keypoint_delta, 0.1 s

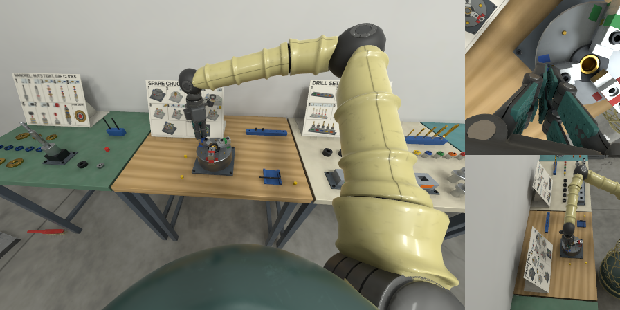R -146 436 572, 0 100 0, 46 0 -89, 3. Base. Head -15 45. Camera 1426, 0 71 71, 100 0 0

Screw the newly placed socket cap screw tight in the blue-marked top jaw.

R500500499504500497497500504 B500500500 E501500
